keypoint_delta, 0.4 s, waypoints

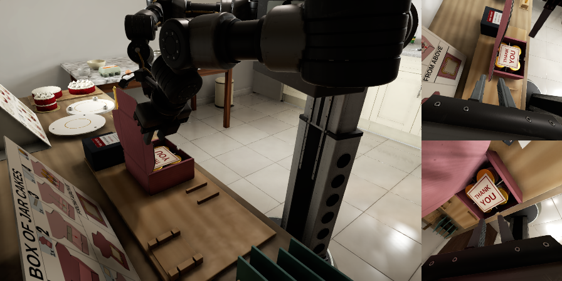R -164 341 820, 26 90 -34, -14 39 91, 27. L -132 296 585, -35 82 45, 79 0 61, 26. Base. Camera 528, 1 46 89, 100 -1 0

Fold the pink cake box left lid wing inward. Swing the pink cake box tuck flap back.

R442473565529425439579429419 L501500499499500499499500499 B500500500
